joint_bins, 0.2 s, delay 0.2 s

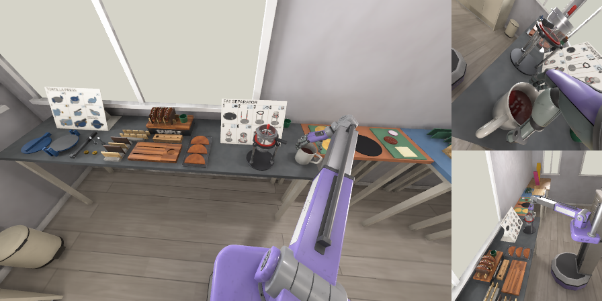R joints 30 90 262 34 -105 -110, 689 -261 106, 0 0 -100, 9 100 0, 93, tips 15 -16 119, 21 110 116, 4 112 119, -12 112 116, -29 106 95. Torso joints 662. Base. Head 5 48. Camera 35 177 780, 67 6 -74, 9 -100 0

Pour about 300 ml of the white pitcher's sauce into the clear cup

128 127 128 128 129 127 255 128 123 128 128 134 127 128 132 128 128 128 128 128 128 128 128 128 128 128 128 128
